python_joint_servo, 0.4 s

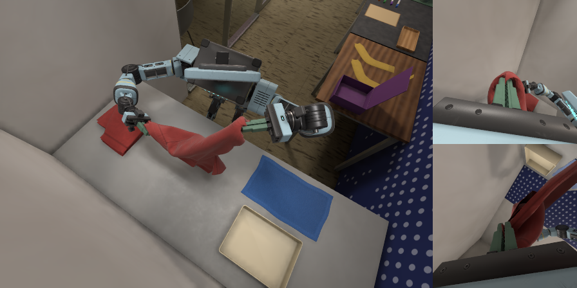R joints 125 52 -73 95 -18 26 -109, 627 -128 1142, 38 91 13, -63 36 -69, 3. L joints -13 130 102 67 137 -61 -22, 558 264 1400, 56 -82 -8, -83 -56 -1, 3. Torso joints 278. Base. Camera 870 302 1907, -40 -16 -90, -45 89 4
right.servo_j([2.187, 0.906, -1.270, 1.654, -0.321, 0.447, -1.900])
right.gripper.move(0.003)
left.servo_j([-0.225, 2.264, 1.778, 1.163, 2.397, -1.068, -0.385])
left.gripper.move(0.003)
torso.move(0.278)
base.move(0.000, 0.000, 0.000)

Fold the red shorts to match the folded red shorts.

right.servo_j([2.292, 0.935, -1.363, 1.692, -0.397, 0.370, -1.827])
left.servo_j([-0.228, 2.237, 1.770, 1.200, 2.390, -1.054, -0.375])
left.gripper.move(0.000)
